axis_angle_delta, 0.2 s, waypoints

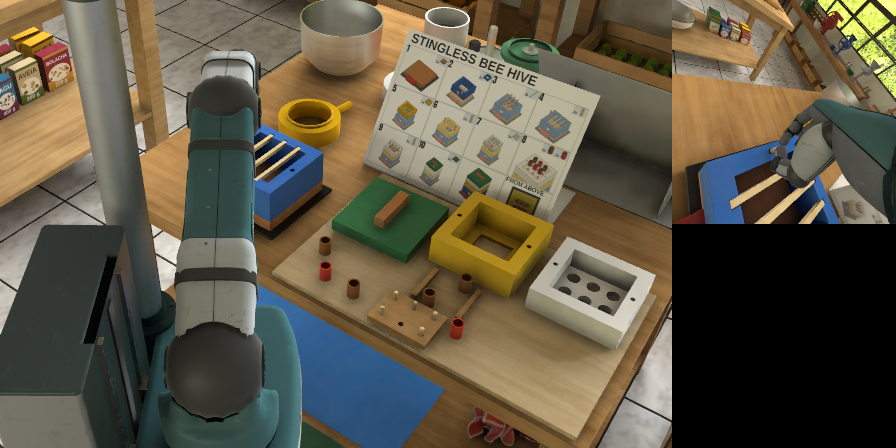R 23 754 124, -1 -2 -100, -1 100 -2, 0, tips 18 35 106, 19 54 108, 7 45 64. Base. Camera 157 -578 1053, 4 75 -66, 100 -2 4

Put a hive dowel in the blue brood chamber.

position: 0.0 0.0 -0.4; rotation: 0.23 0.79 0.56 0.1; thumb: 0.1 0.3 -0.2; index: 0.0 -0.4 -0.2; middle: 0.0 0.0 0.0
base: 0.0 0.0 0.0
